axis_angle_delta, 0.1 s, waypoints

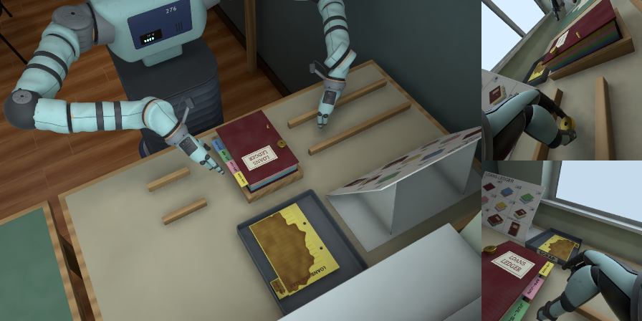R 533 -39 906, 0 50 -87, 100 0 0, 51, tips 13 -4 105, 12 82 106, 5 37 62. L 508 333 813, 0 0 -100, -71 70 0, 12, tips 13 -21 104, 13 -53 105, 6 -37 54. Base. Camera 1136 -219 1809, -52 22 -83, 46 89 -5

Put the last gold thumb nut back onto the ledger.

right position: -0.1 -0.1 0.1; rotation: -0.19 0.98 -0.11 0.2; gripper: 5.0; thumb: 0.0 0.0 0.0; index: 0.0 -0.1 0.0; middle: 0.0 -0.1 0.0
left position: -0.3 -1.2 3.8; rotation: 0.00 0.01 1.00 11.8; gripper: 0.0; thumb: 0.1 -1.3 -0.3; index: 0.1 1.3 -0.4; middle: 0.0 -0.1 -0.1
base: 0.0 0.0 0.0
